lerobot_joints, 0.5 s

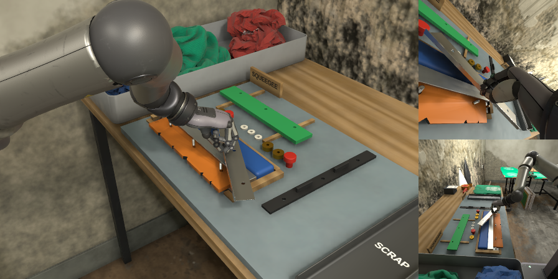R joints 128 44 33 129 -137 -71 124, 483 -181 82, 19 -9 -98, 87 -44 21, 0, tips 12 36 103, 20 44 105, 4 44 105, -8 36 47. Torso joints 747. Base. Camera 85 -756 582, 44 69 -57, 83 -55 -3
{"j1.pos": 127.9, "j2.pos": 43.7, "j3.pos": 33.0, "j4.pos": 129.0, "j5.pos": -137.5, "j6.pos": -70.5, "j7.pos": 124.1, "grip.pos": 0, "thumb_x.pos": 12.0, "thumb_y.pos": 36.1, "thumb_z.pos": 103.3, "index_x.pos": 19.5, "index_y.pos": 44.3, "index_z.pos": 104.7, "middle_x.pos": 4.4, "middle_y.pos": 44.3, "middle_z.pos": 104.5, "ring_x.pos": -8.5, "ring_y.pos": 35.7, "ring_z.pos": 46.5, "t1.pos": 747.5, "forward.pos": 0.0, "left.pos": 0.0, "turn_left.pos": 0.0}

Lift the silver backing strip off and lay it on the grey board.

{"j1.pos": 124.2, "j2.pos": 43.8, "j3.pos": 32.3, "j4.pos": 106.2, "j5.pos": -120.4, "j6.pos": -77.4, "j7.pos": 127.6, "grip.pos": 0, "thumb_x.pos": 17.3, "thumb_y.pos": 68.1, "thumb_z.pos": 83.3, "index_x.pos": 15.5, "index_y.pos": 26.9, "index_z.pos": 95.5, "middle_x.pos": 4.1, "middle_y.pos": 28.2, "middle_z.pos": 93.9, "ring_x.pos": -8.4, "ring_y.pos": 35.3, "ring_z.pos": 46.9, "t1.pos": 747.3, "forward.pos": -0.1, "left.pos": 0.1, "turn_left.pos": 0.0}
